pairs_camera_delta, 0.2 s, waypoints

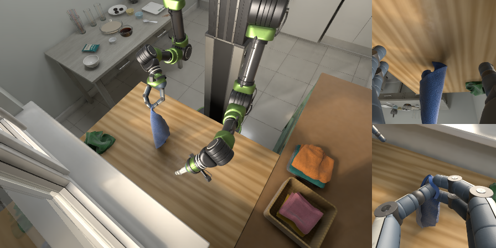R -158 -86 905, -20 98 7, -98 -20 5, 0, tips 0 -6 142, 12 7 145, -12 6 144. L 21 176 859, -16 20 97, -82 52 -25, 126, tips 0 73 146, 12 -71 147, -12 -71 147. Base. Camera 1833, -7 -53 -85

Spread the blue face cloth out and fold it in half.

R: position x=-1 y=+2 z=-2 rotation rx=+0.2 ry=+1.0 rz=+1.5 grip=+1 thumb thumb_x=+0 thumb_y=+14 thumb_z=-8 index index_x=+0 index_y=-12 index_z=-5 middle middle_x=+0 middle_y=-11 middle_z=-5 | L: position x=+1 y=-3 z=+3 rotation rx=-2.0 ry=+0.7 rz=+1.3 grip=-1 thumb thumb_x=+0 thumb_y=-3 thumb_z=+0 index index_x=+0 index_y=+2 index_z=+1 middle middle_x=+0 middle_y=+2 middle_z=+1 | base forward=+0 left=+0 turn_left=+0.0
